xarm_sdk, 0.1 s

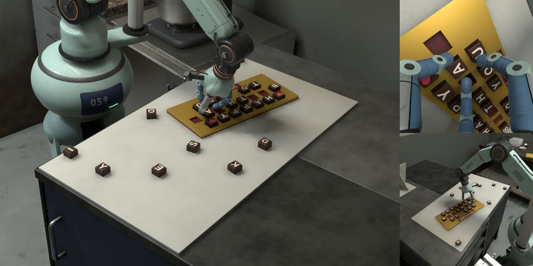R 426 182 975, -43 -4 -90, -52 83 21, 38, tips 0 -29 146, 21 12 146, -24 14 146. Base. Camera 1744 -713 1962, -69 46 -56, 54 84 3
arm.set_servo_cartesian([426.3, 181.9, 974.9, 166.8, -22.0, -142.8])
arm.set_gripper_position(229)
arm.move_thumb(0.0, -29.5, 146.2)
arm.move_index(21.1, 12.4, 145.6)
arm.move_middle(-23.8, 13.7, 145.6)
base.move(0.0, 0.0, 0.0)

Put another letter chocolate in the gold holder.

arm.set_servo_cartesian([425.2, 180.3, 977.9, 167.2, -21.4, -142.9])
arm.set_gripper_position(240)
arm.move_thumb(0.0, -30.4, 146.2)
arm.move_index(22.7, 13.3, 146.3)
arm.move_middle(-24.8, 14.7, 145.6)
base.move(0.0, -0.1, 0.0)
